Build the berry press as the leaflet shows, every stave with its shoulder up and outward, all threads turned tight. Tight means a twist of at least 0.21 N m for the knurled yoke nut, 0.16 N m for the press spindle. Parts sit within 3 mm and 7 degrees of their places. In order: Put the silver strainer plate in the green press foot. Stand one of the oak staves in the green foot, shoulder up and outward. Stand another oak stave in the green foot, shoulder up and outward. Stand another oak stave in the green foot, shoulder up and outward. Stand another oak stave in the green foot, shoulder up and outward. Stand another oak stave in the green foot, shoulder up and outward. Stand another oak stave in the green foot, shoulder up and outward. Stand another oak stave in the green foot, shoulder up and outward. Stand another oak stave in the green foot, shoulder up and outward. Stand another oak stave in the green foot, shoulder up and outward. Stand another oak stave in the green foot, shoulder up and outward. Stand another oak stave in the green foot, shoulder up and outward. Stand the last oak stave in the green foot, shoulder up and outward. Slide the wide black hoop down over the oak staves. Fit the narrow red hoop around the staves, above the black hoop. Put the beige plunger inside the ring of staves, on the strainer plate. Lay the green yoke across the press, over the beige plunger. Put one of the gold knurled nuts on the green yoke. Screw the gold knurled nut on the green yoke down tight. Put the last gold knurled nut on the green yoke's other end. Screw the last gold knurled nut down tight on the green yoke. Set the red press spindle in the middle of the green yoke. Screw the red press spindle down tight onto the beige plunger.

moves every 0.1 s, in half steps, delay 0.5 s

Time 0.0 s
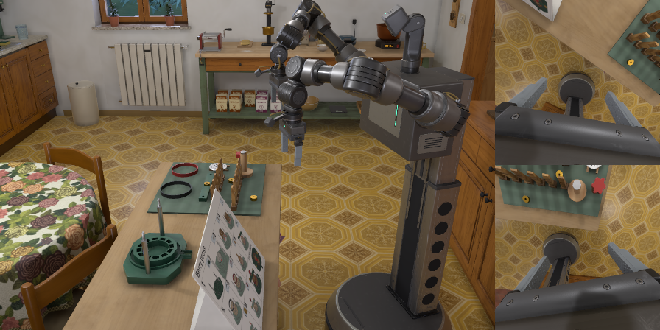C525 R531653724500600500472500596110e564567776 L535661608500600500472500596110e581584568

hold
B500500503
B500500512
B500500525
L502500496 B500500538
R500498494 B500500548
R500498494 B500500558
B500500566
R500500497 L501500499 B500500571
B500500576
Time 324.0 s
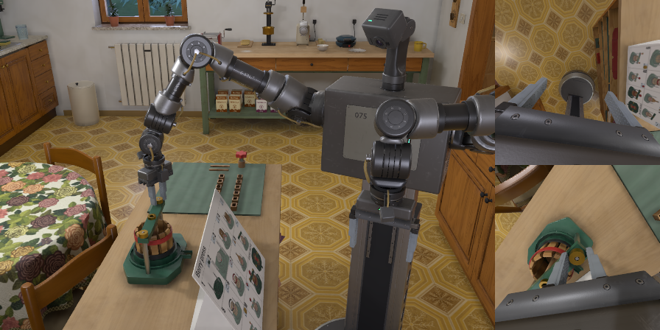C525 R425691592500600500555500583033e463569603 L571651461501600500412501547110e631575466

R500500503500508500500
R500500503500544500500
R501500501500582500500
R501500501500604500500e495506528
R501500501500608500500
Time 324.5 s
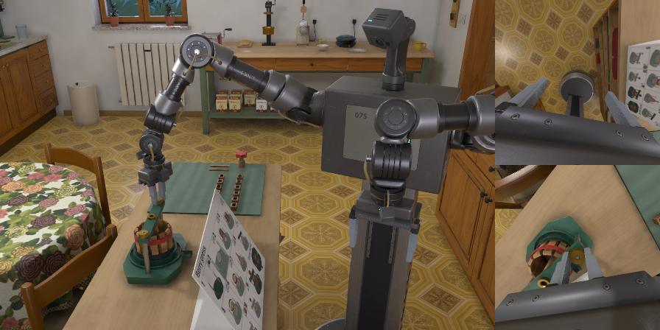C525 R425691592500600500555500584026e463570603 L571651461501600500412501547110e631575466

R501500501500606500500
R501500501500606500500
R501500501500606500500
R501500501500606500500
R501500501500606500500
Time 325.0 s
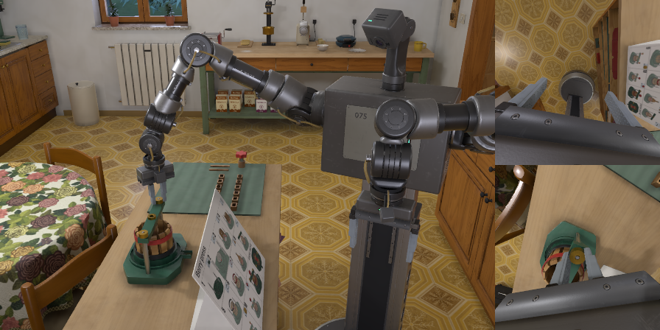C525 R425691592500600500593500538026e462571609 L571651461501600500412501547110e631575466

R501500501500606500500
R501500501500606500500
R501500501500604500500e496518525
R501500501500606500500
R501500501500606500500
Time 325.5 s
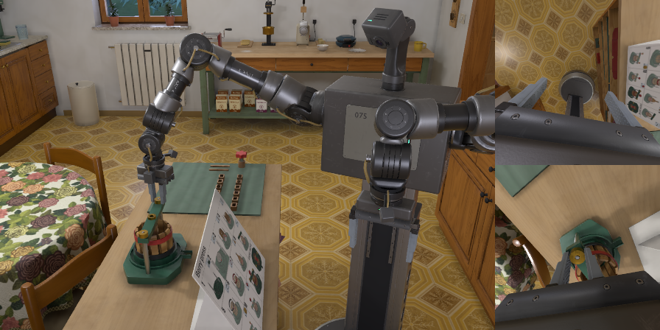C525 R425691592500600500583500444026e461575619 L571651461501600500412501547110e631575466

R501500501500606500500
R501500501500606500500
R501500501500606500500
R501500501500604500500e497522518
R501500501500588500500
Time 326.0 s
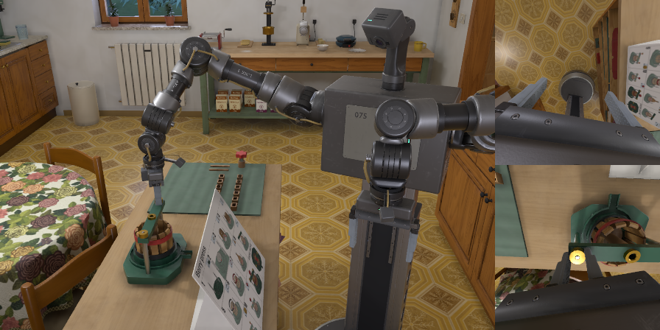C525 R425691592500600500500500400026e459580626 L571651461501600500412501547110e631575466

R501500501500570500500
R501500501500560500500
R501500501500558500500
R501500501500558500500
R501500501500560500500
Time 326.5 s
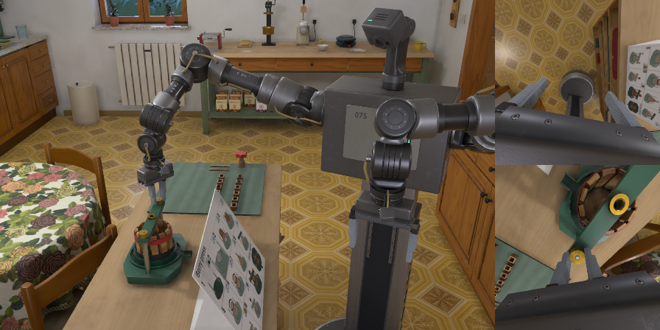C525 R425691592500600500424500435026e458586631 L571651461501600500412501547110e631575466

R501500501500560500500
R501500499500560500500
R501500499500560500500
R501500499500560500500
R500502500500560500500
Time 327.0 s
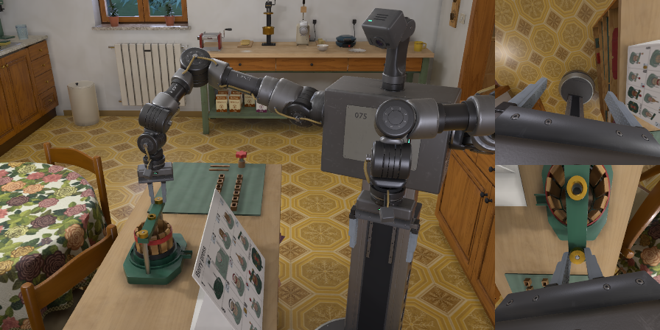C525 R425691592500600500400500493027e458590635 L571651461501600500412501547110e631575466

R500502500500556500500
R500500500500538500500
hold
hold
R500500500
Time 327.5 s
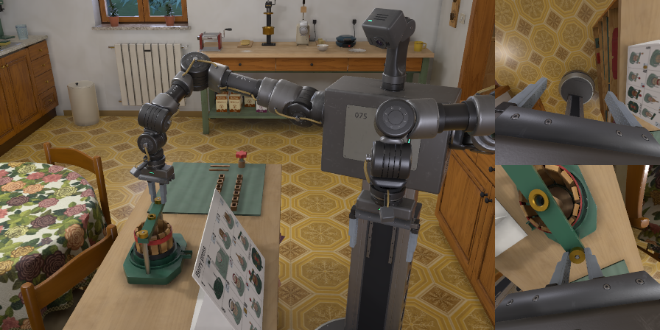C525 R425691592500600500409500541027e458594636 L571651461501600500412501547110e631575466

hold
hold
R500500500500524500500
R500500500500544500500
R500500500500534500500
hold
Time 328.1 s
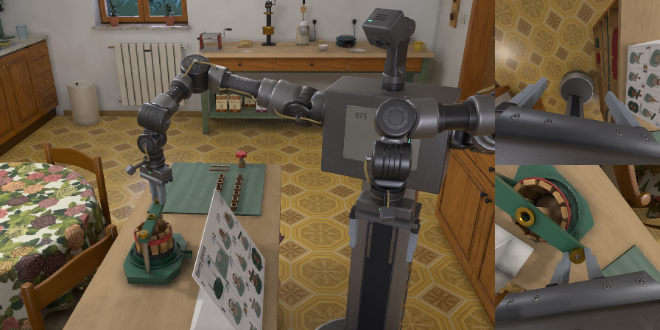C525 R425692592500600500423500563027e457596637 L571651461501600500412501547110e631575466

hold
R500500500500520500500
R500500500500536500500
R501500501500528500500
hold
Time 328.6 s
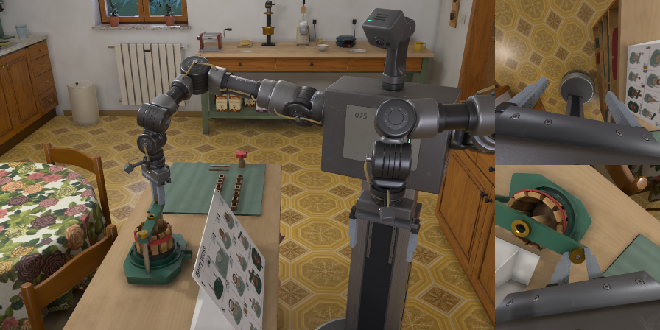C525 R425692592500600500438500578026e457597637 L571651461501600500412501547110e631575466

hold
R501500501500502500511
hold
hold
hold
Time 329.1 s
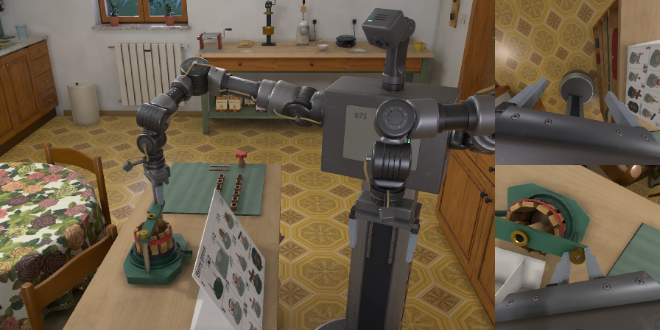C525 R425692592500600500451500587027e457598638 L571651461501600500412501547110e631575466

R500498500
R499486499
R500472500e505480503
R505454509500496500500e512458508
R511446522500492500530e520448520
R522458550500480500500e532444539
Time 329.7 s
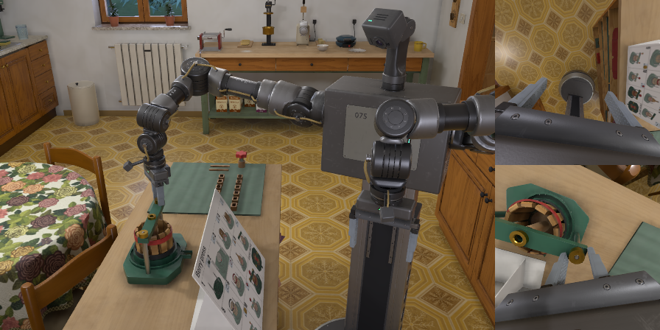C525 R425692593500600500452500588038e457598638 L571651461501600500412501547110e631575466

R535482576500470500500e541450555
R541500592500466500500e547452560
R544510598500464500500
R545514602501462499500
R546514601501462499500
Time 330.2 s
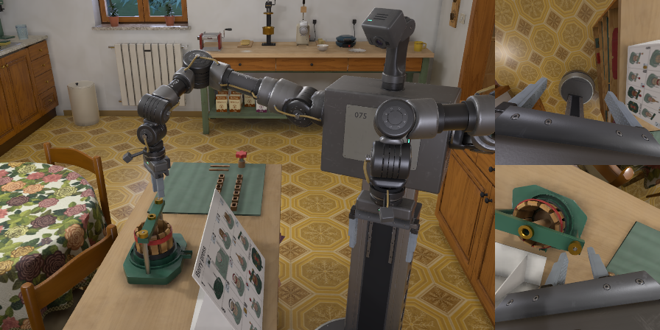C525 R426683594500600500450500586038e460591640 L571651461501600500412501547110e631575466

R545514599501462499500
R545514599500462500500
R543512600500462500500
R543512600500462500500
R545512599501462499500
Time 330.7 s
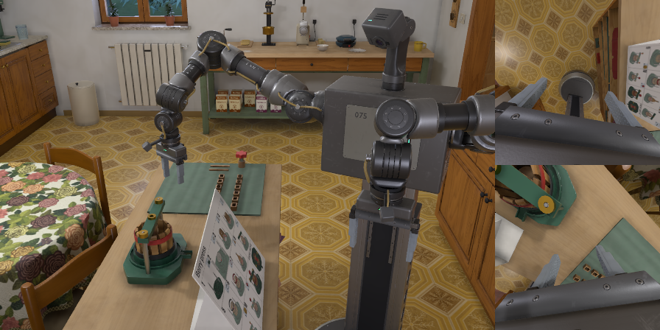C525 R437683620500600500423500564068e475576657 L571651461501600500412501547110e631575466

R544514598501462499500
R544514598500462500500
R545512599500462500500
R545512599501462501500
R542512599501462501500
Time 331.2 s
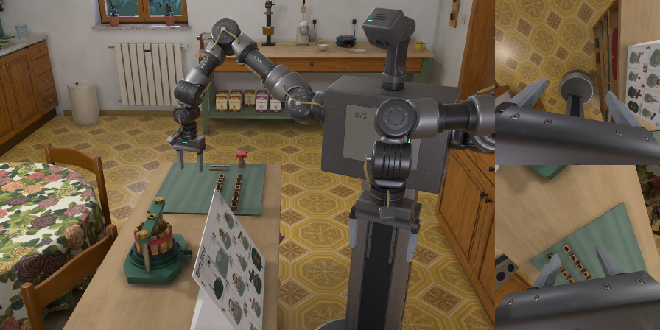C525 R449687647500600499406500533068e487569667 L571651461501600500412501547110e631575466

R544512598500462500500
R544512598500462500500
R543514600500462500500
R542514599501462501500
R544512598501462501500
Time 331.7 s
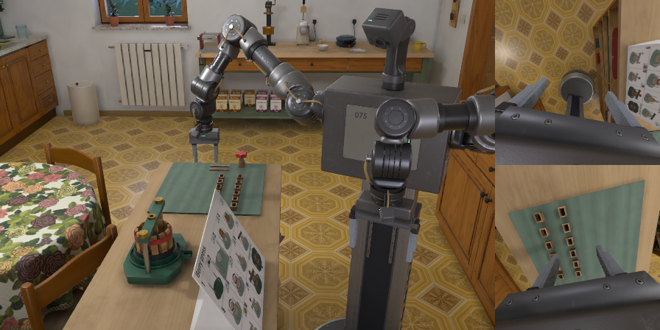C525 R459690670500600500400500502068e495568672 L571651461501600500412501547110e631575466

R545512599501460499500
R544512598501462499500e525530531
R544514598500462500500
R544514598501462501500
R544514598501462501500
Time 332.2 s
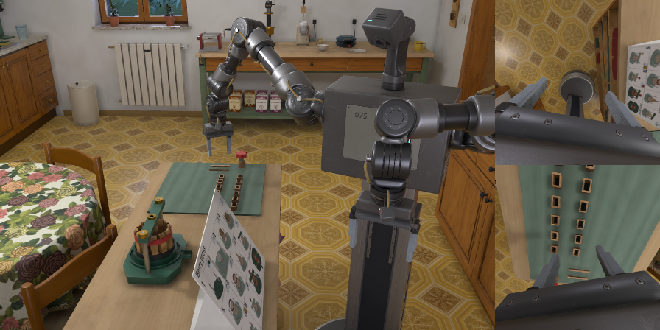C525 R471694696500600499406499467068e502570679 L571651461501600500412501547110e631575466

R541518595501464499500e535552536
R537524587501466499500e551564543
R529534563501476501500e547564538
R519540537501486501500e529558527
R508534515501494499500e513542515
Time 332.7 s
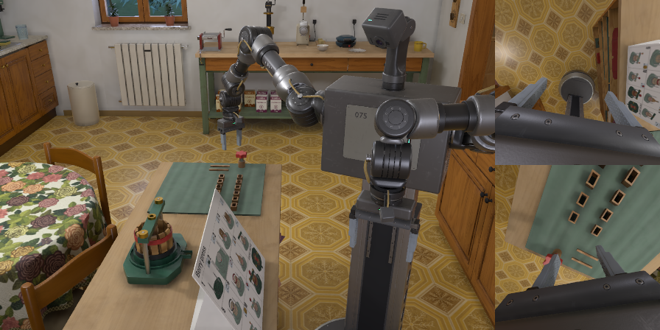C525 R482698723500600499423499436068e508579687 L571651461501600500412501547110e631575466

R500524503e507528507
R499514499
R500506500
hold
hold
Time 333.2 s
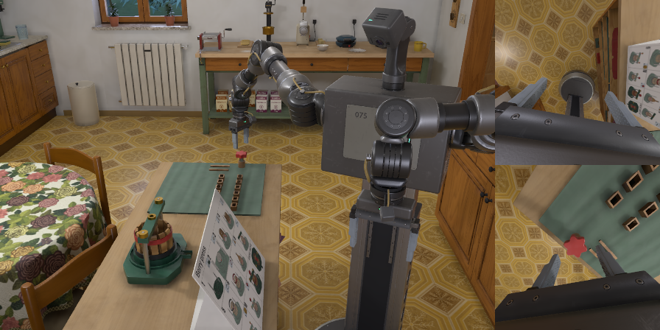C525 R491706742500600499442499418068e519596697 L571651462501600500412501547110e631575466

hold
hold
R500508500500498500500
R501516501
R501528501500498500500
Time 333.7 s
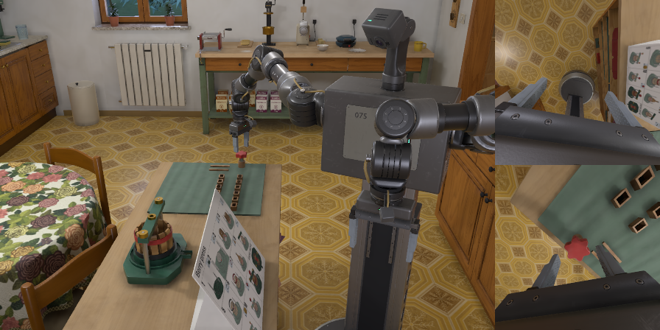C525 R491709742500600500442500418068e519598697 L571651461501600500412501547110e631575466

R500534500
R500530500
R500520500
R500510500
hold
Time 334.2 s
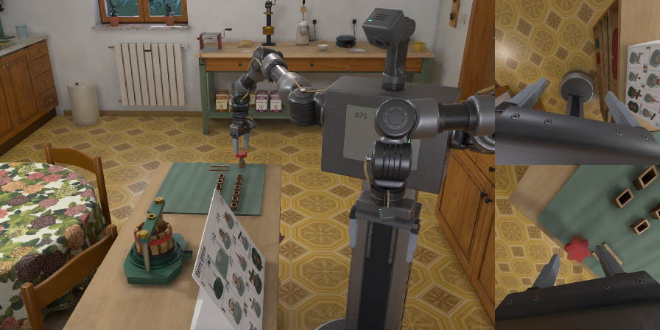C525 R491712743500600500443500418068e519602698 L571651461501600500412501547110e631575466

R501500499
R501500499500500500460
R500500500500500500460
R500500500500500500460
R500500500500500500460
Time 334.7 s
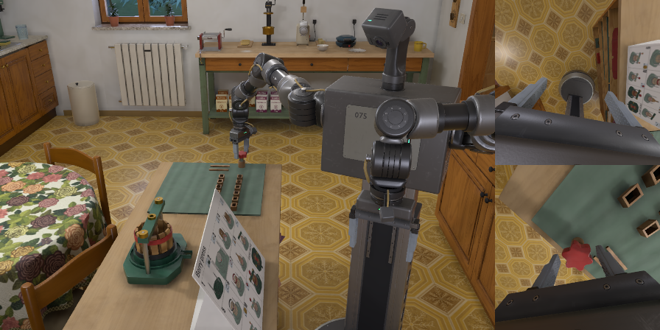C525 R491717743500600500444500417068e520607699 L571651461501600500412501547110e631575466

R500500500500500500490
R500500500500500500490
R500498500500500500490
R500486500
R501470501
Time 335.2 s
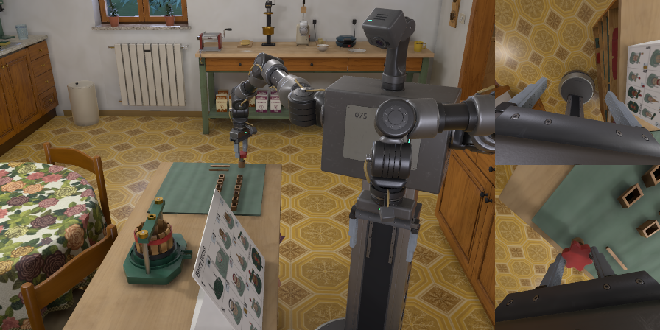C525 R491717742500600500444500417049e520607699 L571651461501600500412501547110e631575466

R501444499
R498424489500496500500
R488424462500486500500e512424487
R476438433499476501500e505426482
R466454413499468501500
R461468401500464500500
R460474397499462499500
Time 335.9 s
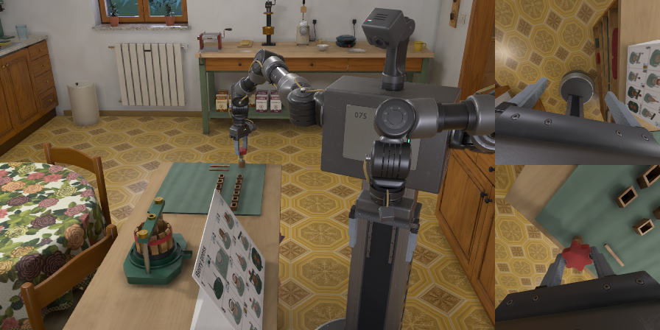C525 R491709742500600500444500417049e521597698 L571651462501600500412501547110e631575466

R462476397497462500500
R462474397499462501500
R462474397499464501500
R462474397499464499500
R460474397499462499500e468468467
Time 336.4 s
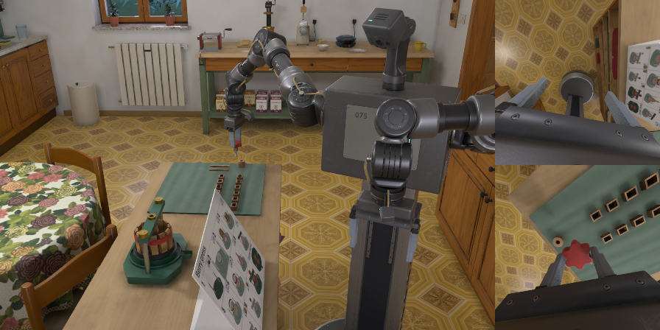C525 R483696722500600501467501406049e518579691 L571651461501600500412501547110e631575466

R461474398500462500500
R461474398499464501500
R462474400499464501500
R461474398497462500500
R462474397499462499500
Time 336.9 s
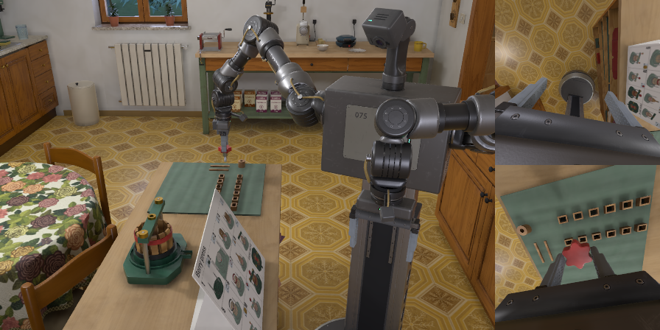C525 R473689695500600501501501400049e510568682 L571651461501600500412501547110e631575466

R462474397500464500500
R461474398500464500500
R461476398500462500500
R461474398499462501500
R462474397497464500500
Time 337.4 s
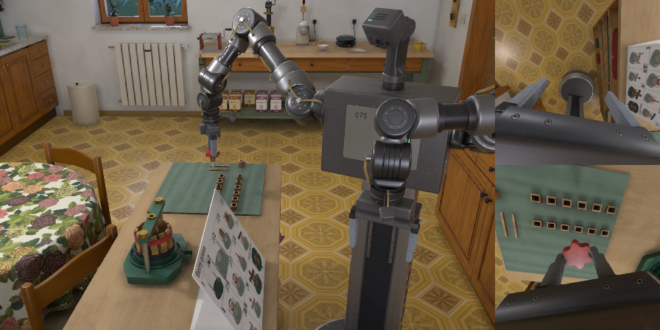C525 R463683670500600500532500405049e502563673 L571651461501600500412501547110e631575466

R462474400499464499500
R461474398500462500500
R461474398499462501500
R461474398499464501500
R461474398499464501500
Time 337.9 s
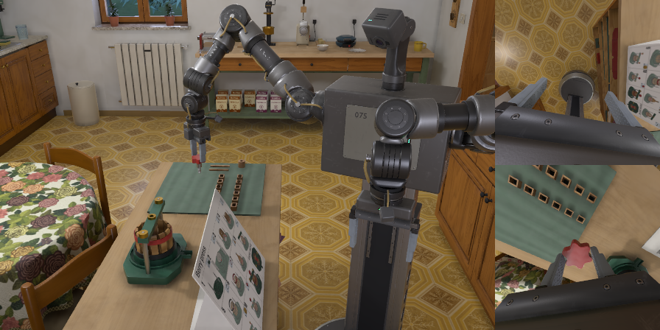C525 R452675640500600500565500424049e489559658 L571651461501600500412501547110e631575466

R462474397500462500500
R462472397500462500500
R461472398499464501500
R461474398499464501500
R461474398499462501500
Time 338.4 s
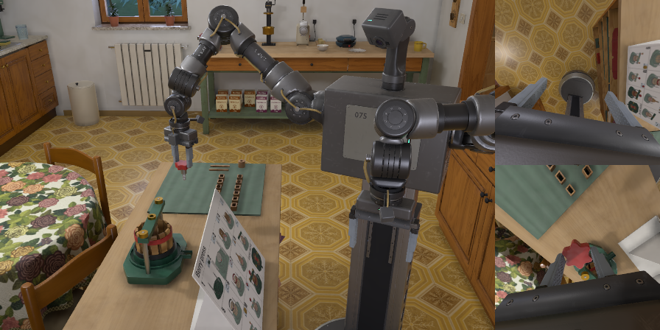C525 R441669613500600500587500450049e478558643 L571651461501600500412501547110e631575466

R464478401500464500500
R466486410500466500500
R473504430499474501500
R483522456499484501500
R491526481
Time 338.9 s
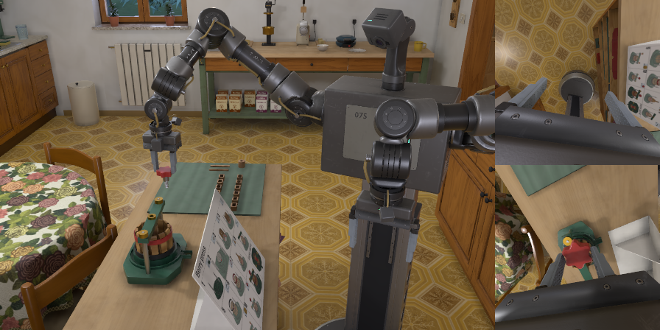C525 R431662586500600500599500483049e472558620 L571651461501600500412501547110e631575466

R497520497497498500500
R500512503
R501504501500500500500
hold
R501498499
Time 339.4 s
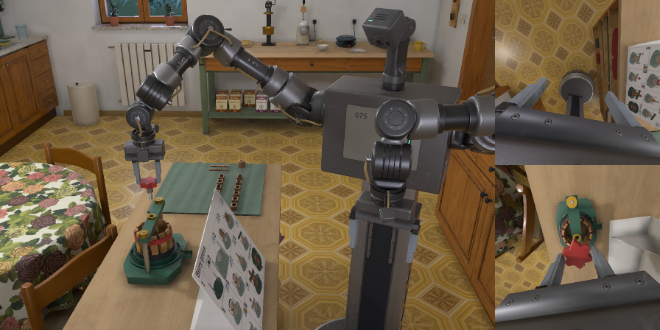C525 R424663567500600501600500507049e468561603 L571651461501600500412501547110e631575466

hold
hold
hold
hold
R501510501
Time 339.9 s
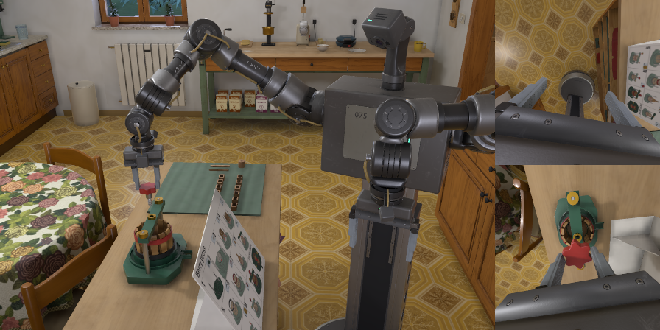C525 R423665567500600500600500507049e467562604 L571651461501600500412501547110e631575466

R503524503
R503538503
R501544501
R501538501
R500526500
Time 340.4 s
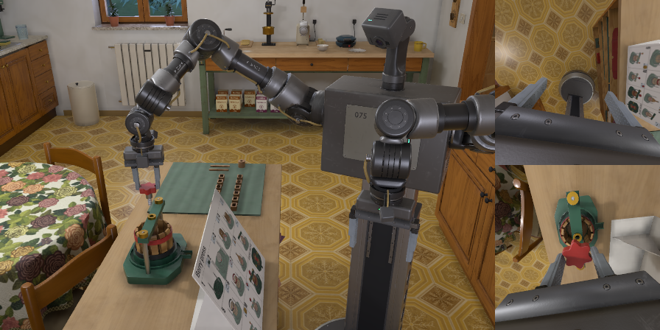C525 R423666567500600500600500507049e467562604 L571651461501600500412501547110e631575466

R503518500
R503514500
R501510501
hold
hold
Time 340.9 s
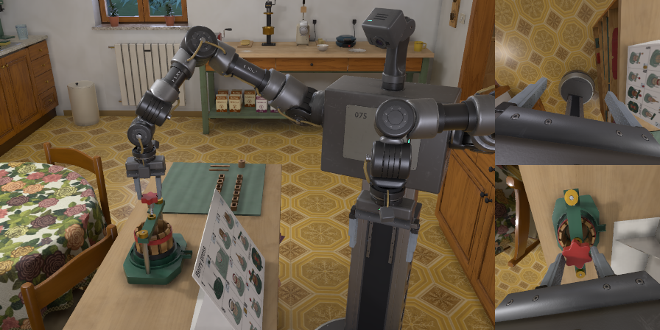C525 R424676568500600500600500507049e464568603 L571651461501600500412501547110e631575466

hold
R503502503500544500500
R503504503500586500500
R504504502500604500500
R504504502500606500500
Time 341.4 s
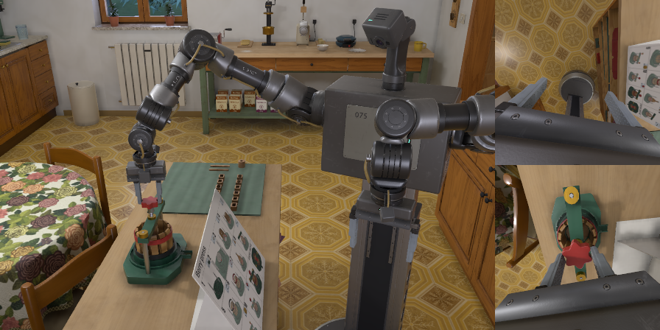C525 R424678567500600500600500507049e463569602 L571651461501600500412501547110e631575466

R503504500500608500500
R503504500500608500500
R503504500499608499500
R503504500499608499500
R503504500499608499500
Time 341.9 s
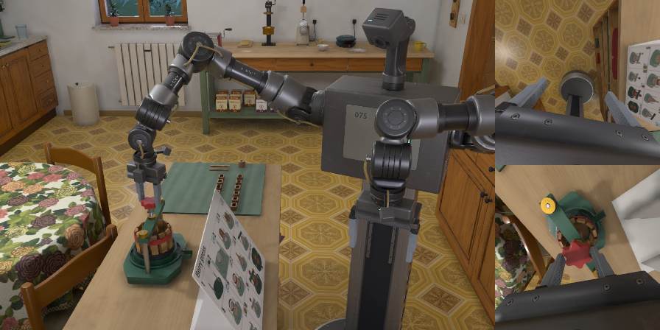C525 R424678567500600500582500443049e461572606 L571651461501600500412501547110e631575466

R503504500499606499500
R503504500499606499500
R503504500500608500500
R503504500500608500500
R503504500499606499500
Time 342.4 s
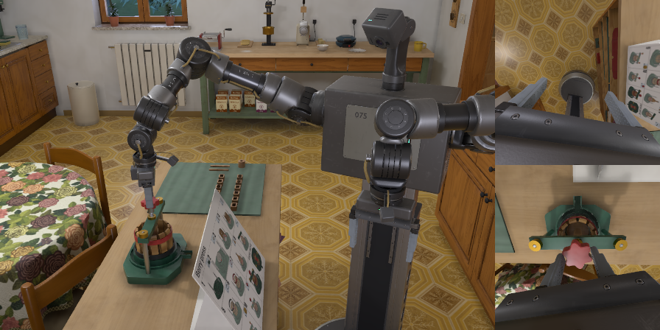C525 R424678567500600500507500400049e459577610 L571651461501600500412501547110e631575466

R503504500500608500500
R501504499500608500500
R501504499500608500500
R501504499500606500500
R501504499500608500500
